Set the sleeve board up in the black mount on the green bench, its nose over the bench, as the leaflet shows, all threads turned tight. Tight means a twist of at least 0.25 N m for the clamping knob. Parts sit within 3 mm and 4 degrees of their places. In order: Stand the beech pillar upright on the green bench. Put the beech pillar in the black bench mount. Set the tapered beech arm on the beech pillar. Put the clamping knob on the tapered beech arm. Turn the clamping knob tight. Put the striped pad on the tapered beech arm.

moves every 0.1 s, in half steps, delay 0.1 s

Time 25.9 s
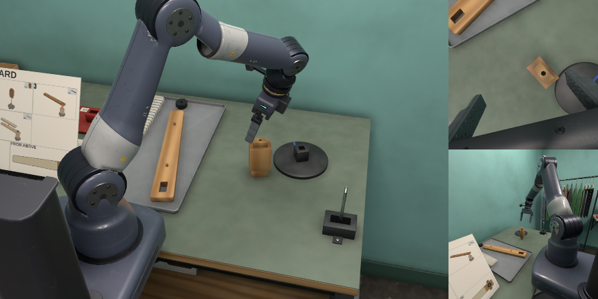C540 R512705515477597508533500595110e467603469

R506526533491450467500
R504528527496458471500
R503530518499470478500
R503528510500480486500
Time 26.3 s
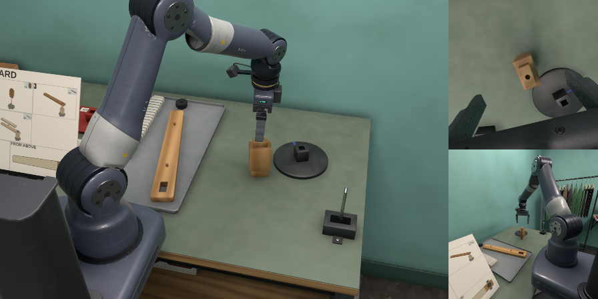C540 R514711521497600500501500600110e464604474

R501516504
hold
R500500500
hold
R499502498
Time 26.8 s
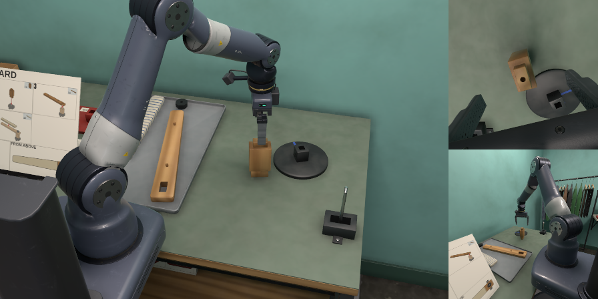C540 R514713522500600499497501600110e464605475

R498516497502500499500
R499532496
R500540497
R500542497
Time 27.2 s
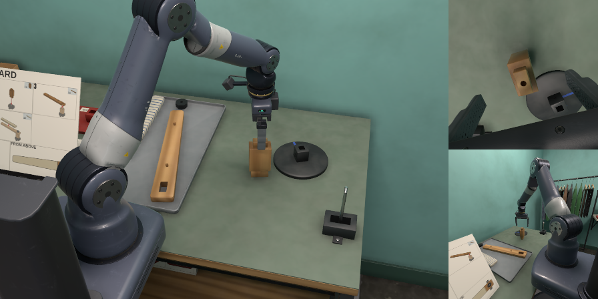C540 R514719522500600500497500600110e466607477

R500544497
R500542497
R499544498
R499542498
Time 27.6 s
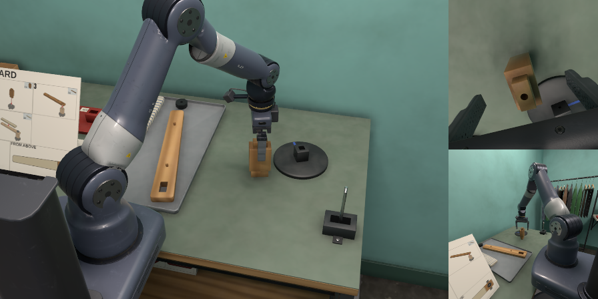C540 R514730521500600500497500600110e470611480

R499538498
R499530498
R499516498
hold
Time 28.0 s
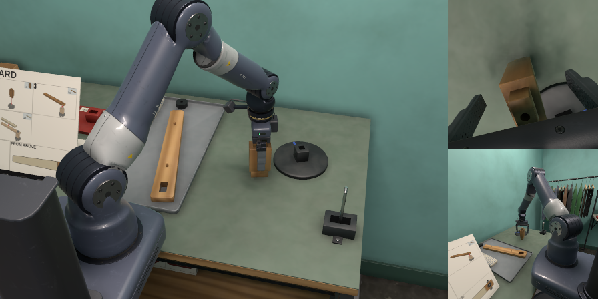C540 R514736521500600500497500600110e472614483

hold
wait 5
R499498498500498500460
R499498498500498500460
R499500498500500500460
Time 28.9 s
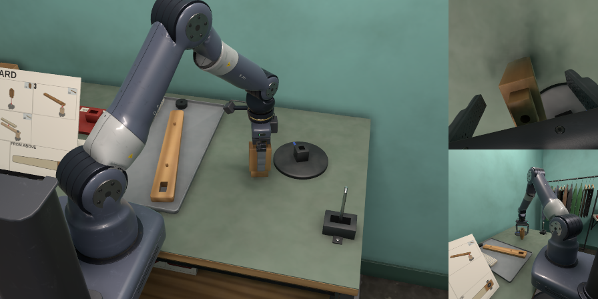C540 R514735521500600500497500600102e472614483

R500500497500502500460
R500500497500500500460
R499498498502500499460
R500498500502500499460
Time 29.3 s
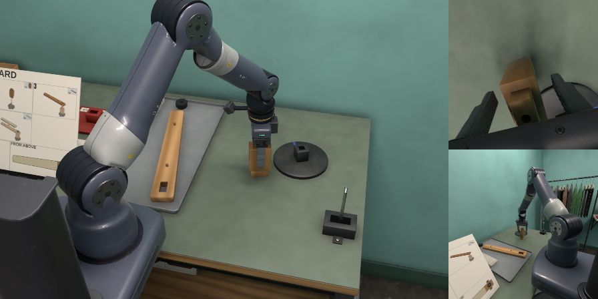C540 R514736521500600500497500600066e472614482

R500498500500500500460
R499500498500500500460
R499500498500500500460
R499498498500500500464
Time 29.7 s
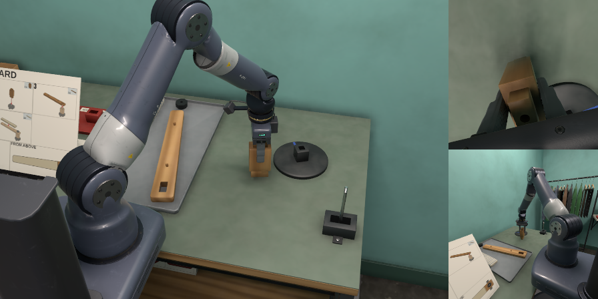C540 R514736521501600500497500600036e472614482

hold
R499490498
R499476496
R503464483
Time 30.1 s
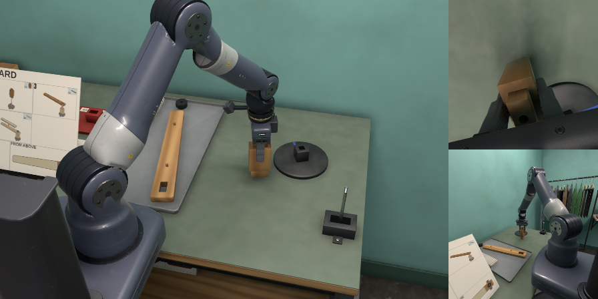C540 R514734521500600500497500600036e471613482

R506456464500502500500
R517450444500506500500
R532442431500508500500
R547438425500510500500
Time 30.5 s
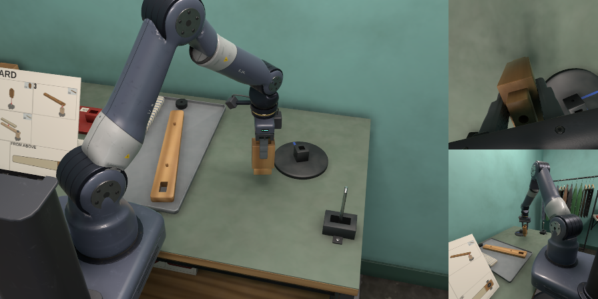C540 R518723510501600501501499600036e469606473

R554438425498510501500
R558440429498510501500
R560440433500510500500
R564440435500510500500
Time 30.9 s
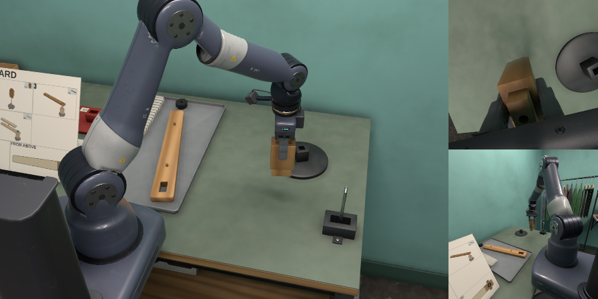C540 R531710495500600501508499600036e469603462

R566440438500510500500
R569442439499510498500
R570444440499510498500
R574446442500510500500
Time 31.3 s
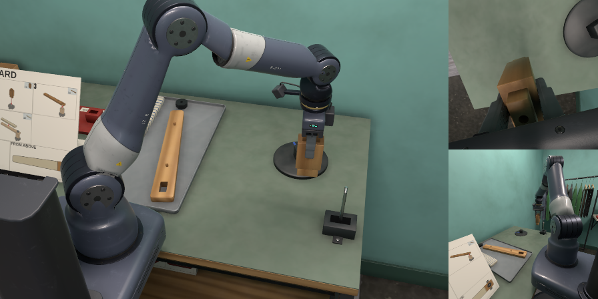C540 R546698481500600500516500599036e473603456

R572452446500510500500
R565464454499508498500
R552478463
R534498476500502500500
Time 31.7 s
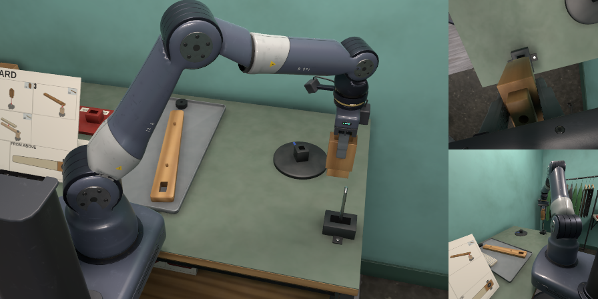C540 R561690471500600500521500598036e481608452

R520518486500502500500
R508522497
R502510499
hold
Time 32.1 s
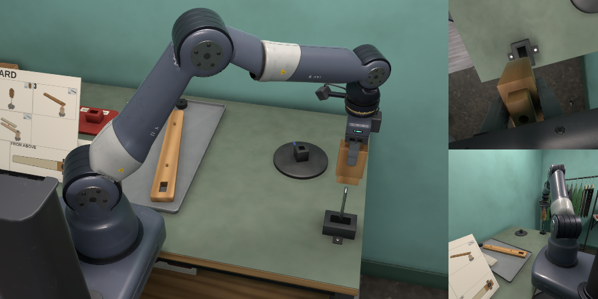C540 R563693470500600500522500598036e484610452

R497498500
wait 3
R497498502
hold
hold
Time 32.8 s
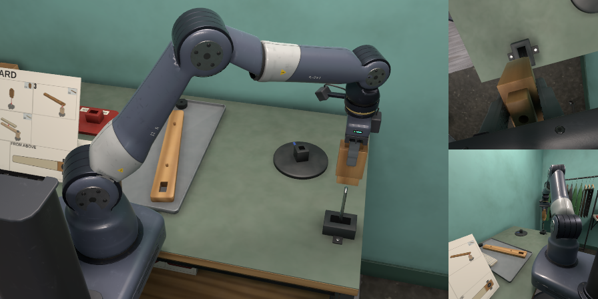C540 R563693470500600500522500598036e484610452

hold
R496512498500502497500
R496526498500504497500
R496526498
R497520500
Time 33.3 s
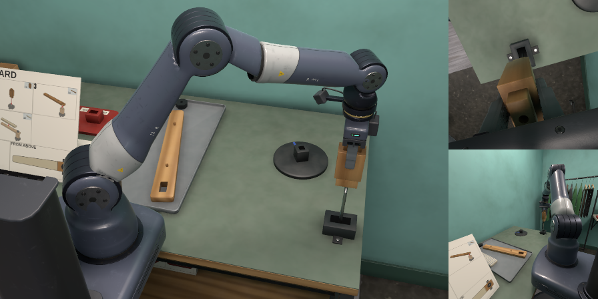C540 R562697470501600500524499597036e484610452

R500522500
R498532501
R497550500
R497566500
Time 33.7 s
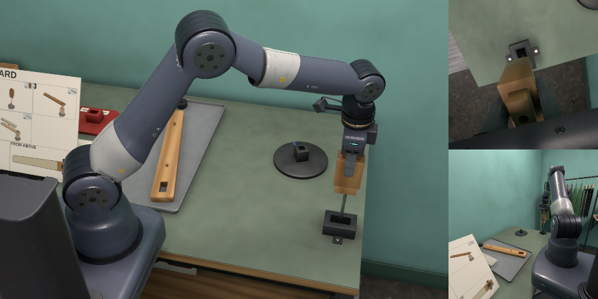C540 R563704470501600501524499597036e486612453

R499582498
R499584498
R497568500
R497552500
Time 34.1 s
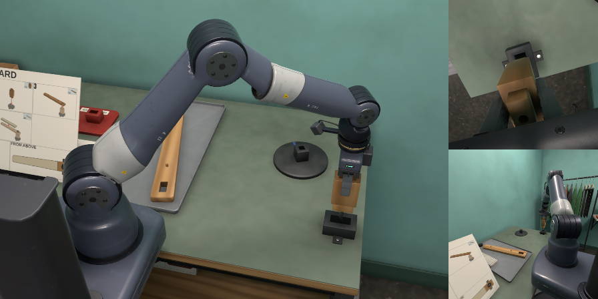C540 R563721470501600501524499597036e492618454

R497532500
R497520500
R496518498
R496522498
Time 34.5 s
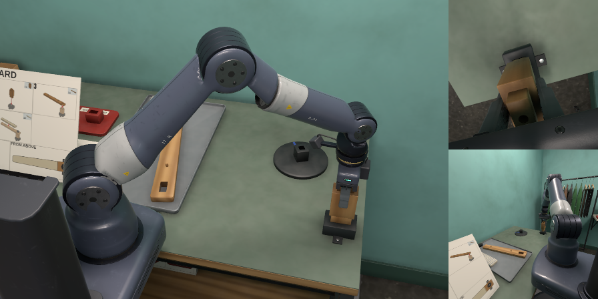C540 R563727470501600500524499597036e494621455

R497536500
R496542498
R497518500
hold
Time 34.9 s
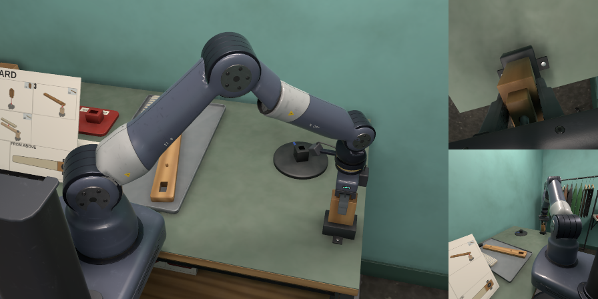C540 R563734470501600500524499597036e496624455

R496500498
hold
R497498500
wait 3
R497498500500500500540
R497498500500500500540
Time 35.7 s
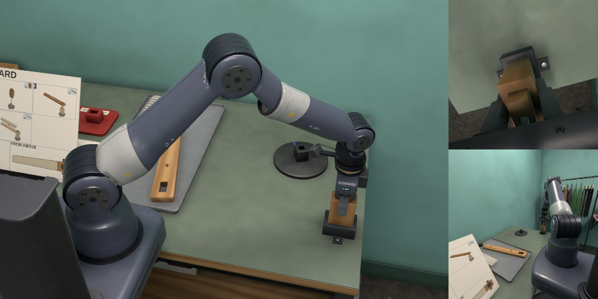C540 R563734470501600500524500597038e496624455

R500498500500500500540
R500498500500500500535
hold
hold
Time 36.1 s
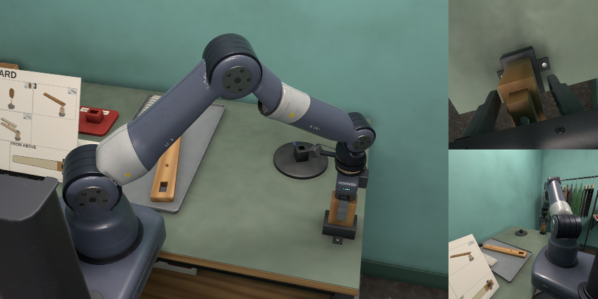C540 R563734470500600500524500597074e496624455

hold
hold
R500496500
R497480500500500497500
R497458500
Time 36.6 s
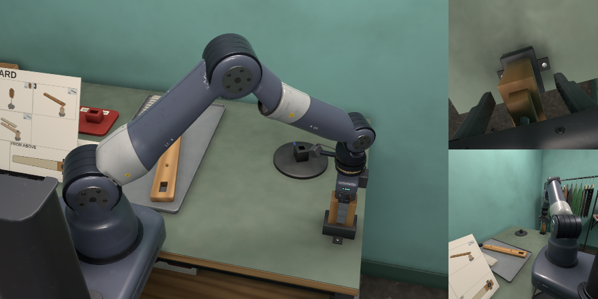C540 R563733470501600500524500597082e496623455

R494440499
R492434503500502500500
R478440511500506500500
R462452522500510500500
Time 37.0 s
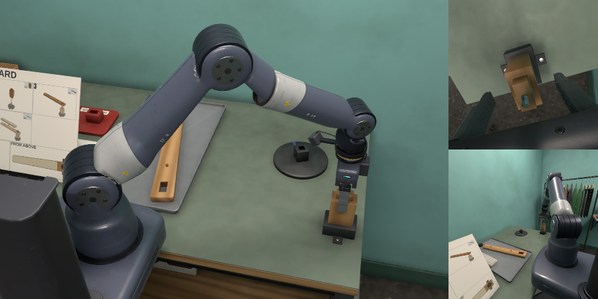C540 R562721470502600500525499597082e490616454

R441462537500518500500
R421474548501526502500
R409486555501530502500
R404496558501532502500
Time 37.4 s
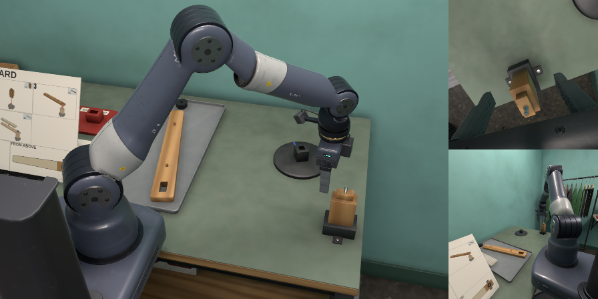C540 R548714479502600500539499592082e478607457

R404502558500532500500
R406506557500532500500
R407510556501532502500
R407514556501532502500
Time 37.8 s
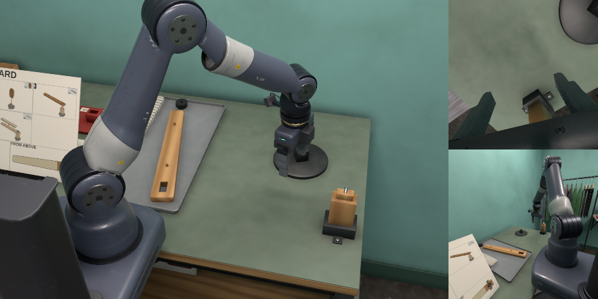C540 R528715491502600500560499580082e468602462

R409518555501532502500
R407520556501534502500
R407520556501534502500
R410520556501532502500
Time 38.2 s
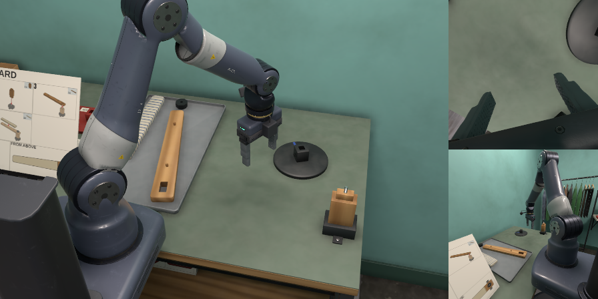C540 R508719503501600500578499563082e460600468

R410524556501532502500
R412526555501532502500
R411526554501532502500
R409528555501532502500
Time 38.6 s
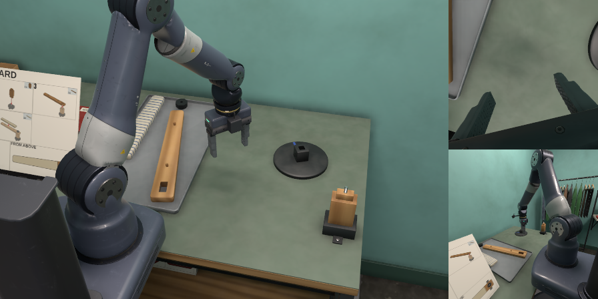C540 R488724516501600500591499543082e453600475

R411530554501532502500
R411532554501534502500
R413534554501534502500
R415536553501532502500
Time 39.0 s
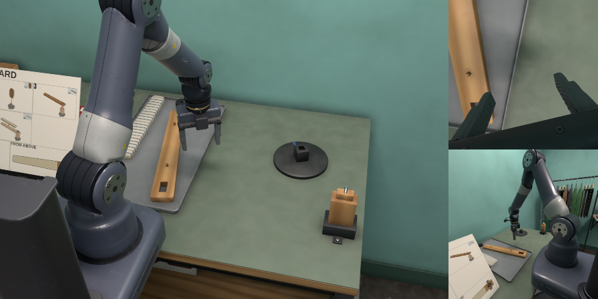C540 R469731528501600499598499519082e446604486

R420538550501528502500
R426538545501522502500
R442536536503516500500
R462534522
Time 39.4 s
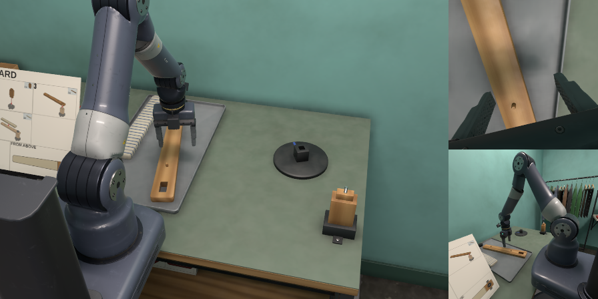C540 R452740538501600499600499500082e439610496

R484520512501502502500
R495508503
hold
R500498497
